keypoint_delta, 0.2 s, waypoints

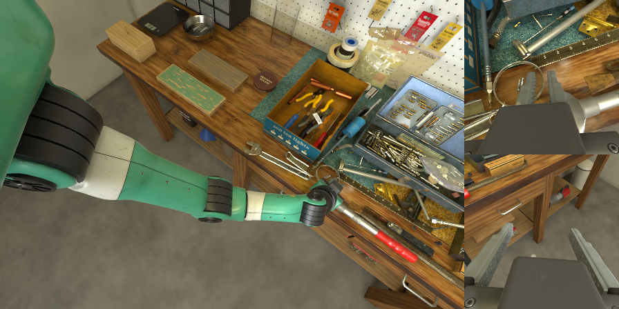R 348 589 -236, 84 54 6, 7 0 -100, 80. L 336 683 219, 61 64 47, 61 0 -79, 16. Base. Camera 719, 0 90 43, 100 0 0

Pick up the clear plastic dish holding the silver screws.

R500500500 L501512502498500502503500495 B500500500
